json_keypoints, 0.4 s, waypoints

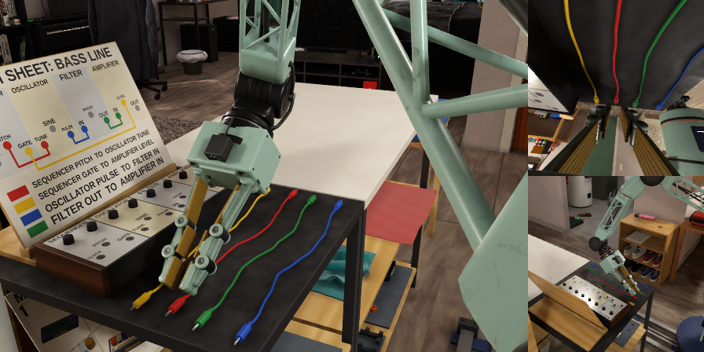R 452 491 871, -77 3 -64, -4 -100 1, 25. Camera -61 94 1298, 82 42 -40, 45 -90 -2
{"arm": {"points": [543.9, 487.3, 947.2, 452.5, 513.0, 870.5, 450.6, 468.3, 870.8]}}

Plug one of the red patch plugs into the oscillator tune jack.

{"arm": {"points": [541.7, 489.6, 923.6, 450.7, 514.8, 846.3, 449.3, 470.0, 846.4]}}
